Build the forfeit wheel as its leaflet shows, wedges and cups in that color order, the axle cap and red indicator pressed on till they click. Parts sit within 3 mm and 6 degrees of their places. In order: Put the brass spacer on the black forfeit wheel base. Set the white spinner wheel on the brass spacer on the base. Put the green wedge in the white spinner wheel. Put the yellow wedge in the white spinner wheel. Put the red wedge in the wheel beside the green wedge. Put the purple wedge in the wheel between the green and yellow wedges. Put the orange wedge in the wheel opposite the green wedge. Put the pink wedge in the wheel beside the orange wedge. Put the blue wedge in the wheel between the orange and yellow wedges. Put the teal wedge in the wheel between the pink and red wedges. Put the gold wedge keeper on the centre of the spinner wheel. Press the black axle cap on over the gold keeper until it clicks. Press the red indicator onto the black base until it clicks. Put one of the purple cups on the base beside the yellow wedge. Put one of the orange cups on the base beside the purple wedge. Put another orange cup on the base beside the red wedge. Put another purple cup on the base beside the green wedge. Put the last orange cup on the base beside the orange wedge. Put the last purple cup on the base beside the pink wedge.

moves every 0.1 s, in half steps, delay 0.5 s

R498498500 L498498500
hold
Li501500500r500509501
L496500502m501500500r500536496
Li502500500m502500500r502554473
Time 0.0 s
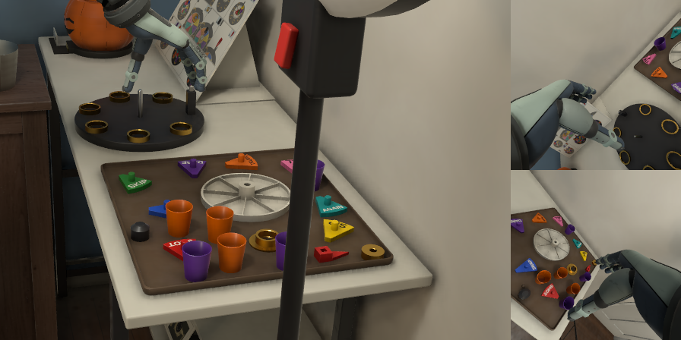C526 R475606534500600500594500535081t513490603i518589604m503590605r489590602e403550560 L457593640500600500407500464081t513510603i518411604m503411605r489410602e372552657

Lr502546457
Lr502523461
hold
Lr500501493
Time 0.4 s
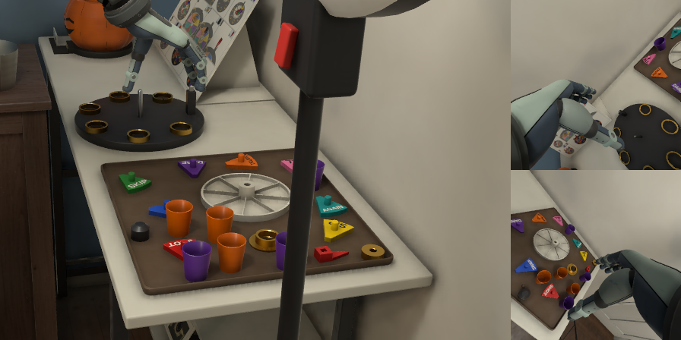C526 R475606534499600500594500535081t513490603i518589604m503590605r489590602e404550560 L457593640500600500407500464081t513510603i519411604m504411605r489432602e372552657

Lr500500495
R496494502 L498494500
R496480502e502482500 L498480500e502484498
R498464500e502466500 L496464500e502466500
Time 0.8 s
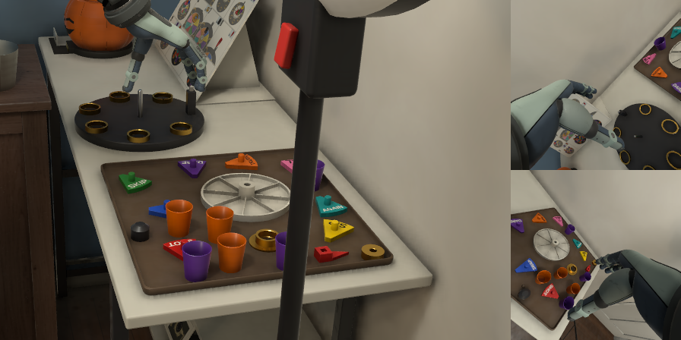C526 R475606534500600500594500535081t513490603i518589604m503590605r489590602e404550560 L456593640500600500407500464081t513511603i520411604m505411605r491467560e372552657

R498450500e502456498 L496450500e502456498
R496446500e500456498 L496446500e502456494
R496450500e500456498 L498452500e502458496
R498458500e502458500 L498458500e504460500
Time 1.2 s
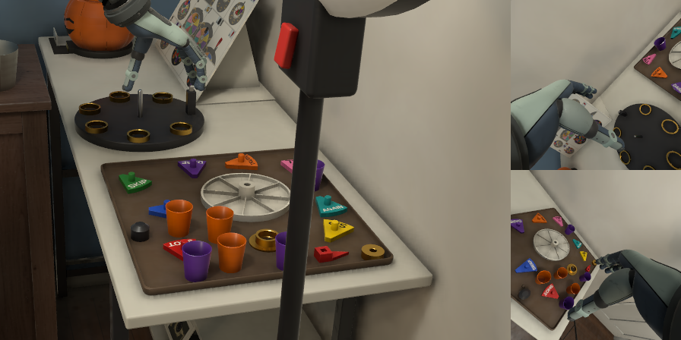C526 R475605534499600500594500535081t513490603i518589604m503590605r489590602e403549560 L457592640500600500407500464081t513511603i520411604m505411605r491467556e372551656

R498460500e504460500 L498460500e504460502
R498466500e506462504 L498466502e504460506
R498480500e506474504 L498482502e504474506
hold
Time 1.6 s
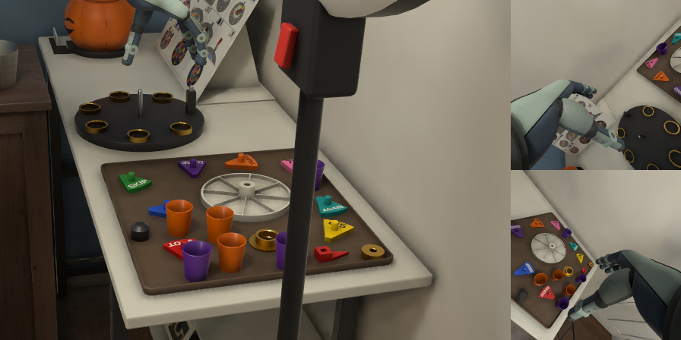C526 R475594534500600500594500535081t513490603i518589604m503590605r489590602e403539560 L456581640500600500407500464081t513511603i520411604m505411605r491467556e372541656

hold
hold
hold
hold
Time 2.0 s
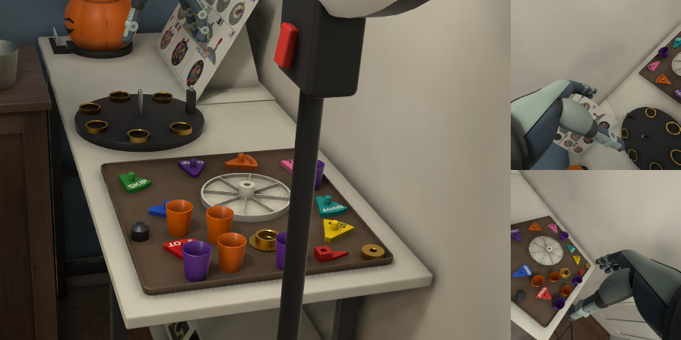C526 R475588533500600500594500535081t513490603i518589604m503590605r489590602e404532560 L457575640500600500407500464081t513511603i520411604m505411605r491467556e372533657

L496498500 B501496497
L496498500 B504488490
B507477481
B510467473
B513458466
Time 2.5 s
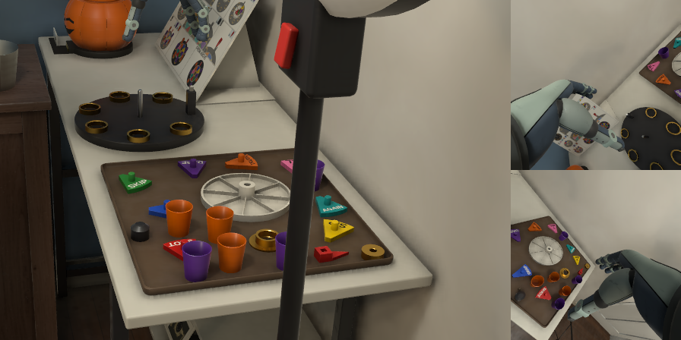C526 R475588533500600500594500535081t513490603i518589604m503590605r489590602e403532560 L457575640500600500407500464081t513511603i520411604m505411605r491467556e372534657

B515451460
B516444454
B517440451
B518437449
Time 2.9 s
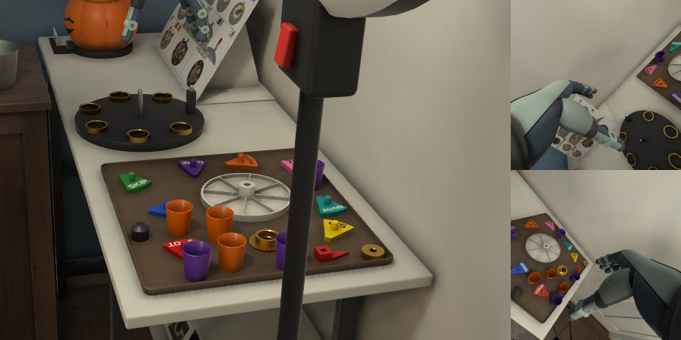C526 R478587521500600500595500531081t513490603i518589604m503590605r489590602e408532550 L464575629500600500405500469081t513511603i520411604m505411605r491467556e382534648

R496500498 B518436448
B517436448
B516440450
B516444454
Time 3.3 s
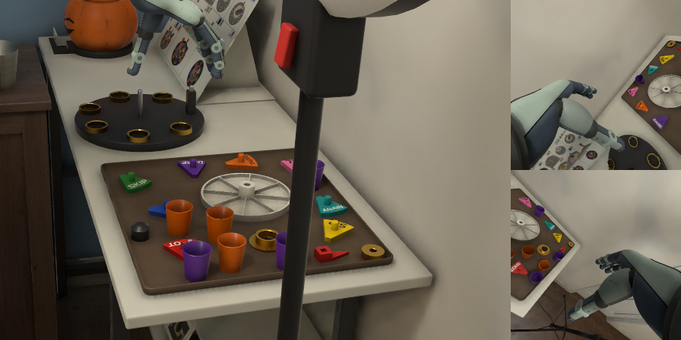C526 R483588489499600500598500520081t513490603i518589604m503590605r489590602e417532523 L481575597500600500402500479081t513511603i520411604m505411605r491467556e404533623

B515450459
B513458466
B510467473
B507477480
